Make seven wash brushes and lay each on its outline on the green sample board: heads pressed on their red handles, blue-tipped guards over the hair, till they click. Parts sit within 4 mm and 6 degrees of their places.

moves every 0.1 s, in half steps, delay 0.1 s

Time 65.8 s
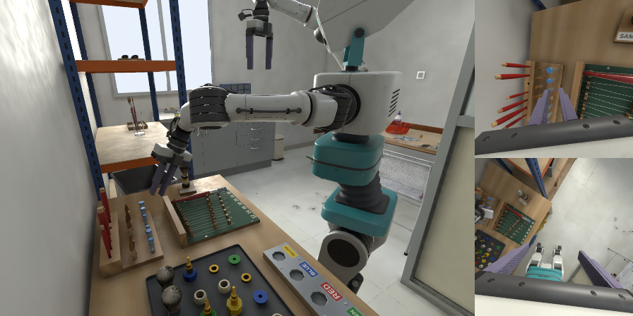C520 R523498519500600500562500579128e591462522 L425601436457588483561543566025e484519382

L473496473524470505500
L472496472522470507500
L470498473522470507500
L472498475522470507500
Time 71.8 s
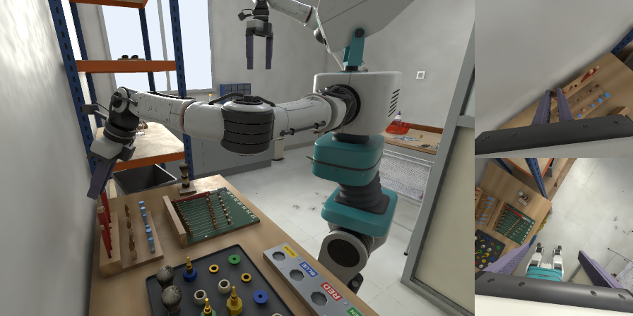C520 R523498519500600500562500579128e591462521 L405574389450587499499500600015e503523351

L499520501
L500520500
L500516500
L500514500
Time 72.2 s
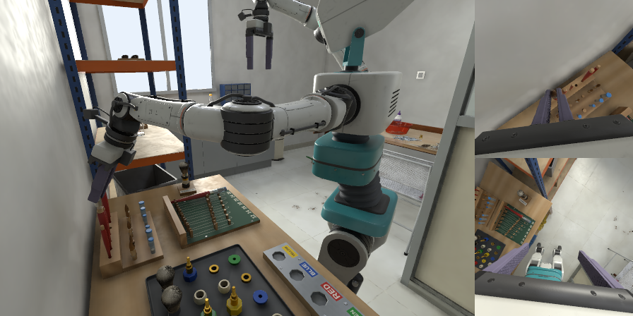C520 R522498519500600500562500579128e591462521 L405578389450587499499500600015e503523351

L500512500
L500514500
L501514499501500499500
L501512499
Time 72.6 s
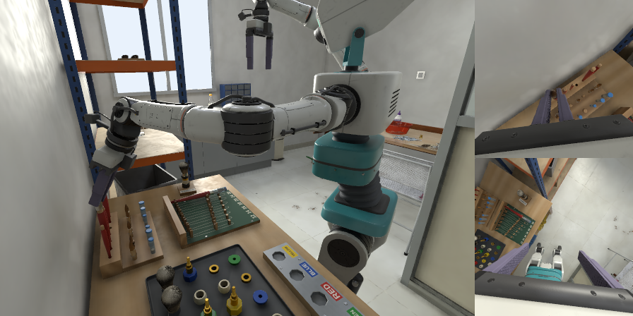C520 R523498519500600500562500579128e591462521 L404580389450586499499500600015e503523351

hold
L501508499
hold
hold
L502518496499500496500
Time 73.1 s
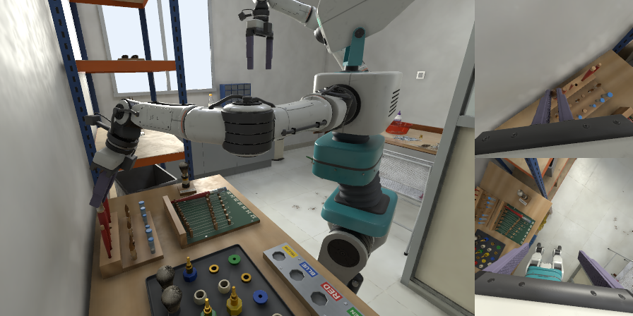C520 R523498519500600500562500579128e591462521 L405581389450586500499499600015e503523351

L502526496
L503530494497500494500
L503536492499500493500
hold
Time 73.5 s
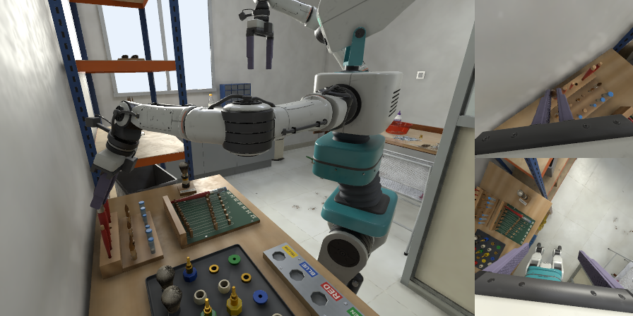C520 R523498519500600500562500579128e591462522 L405582389450587500499500600015e503524351

hold
hold
L502518496499500496500
L500508497499500499500
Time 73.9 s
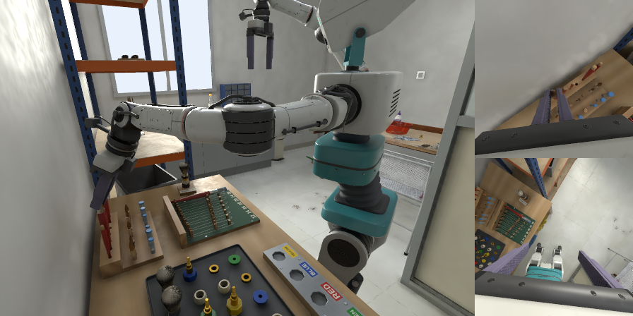C520 R523498519500600500562500579128e591462522 L405582389450587500499499600015e503524351

L499504499
L500500500500500500510
L500500500500500500509
hold
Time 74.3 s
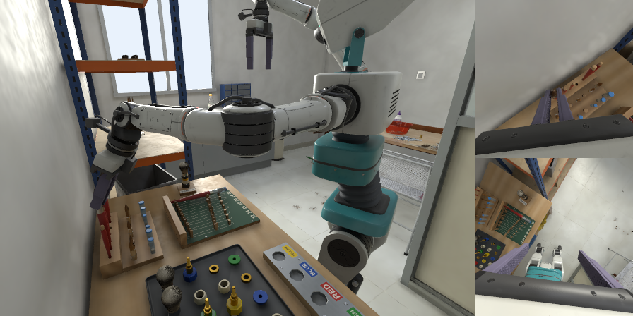C520 R523498519500600500562500579128e591462521 L405582389450586500499500600016e503524351

hold
hold
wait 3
L517500501
L537500502
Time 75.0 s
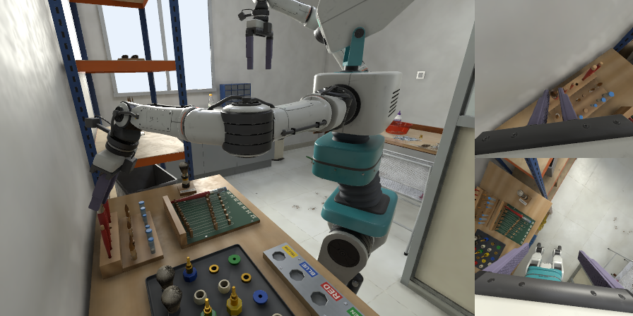C520 R523498519500600500562500579128e591462521 L405582389450587500499500600024e503524351

L560502510500498503500
L570508526
L544518555498496507500
L506528581499494511500
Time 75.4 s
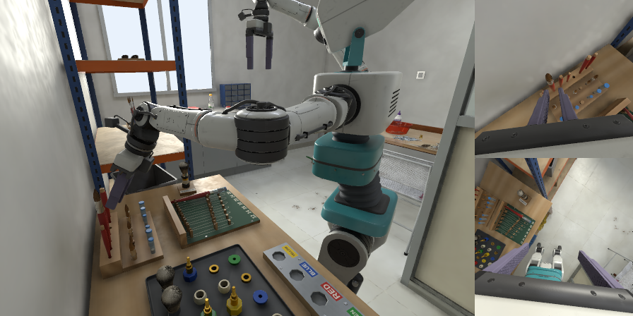C520 R523498519500600500562500579128e591462521 L416583392449586500499500600024e510525345

L483534597499494511500
Re501500499 L477534597499494511500e439488564
L477532597499494514500e438486572
L474528596501494516500
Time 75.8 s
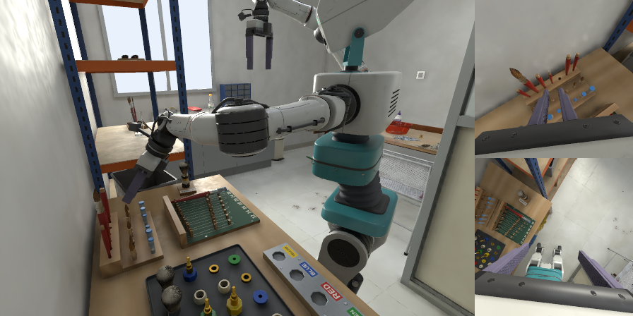C520 R522499519500600500562500579128e591462521 L415590411442581496494501600024e500524355

L477532597499494514500
L477534594499494511500
L477540585499494511500
L482546570499496511500
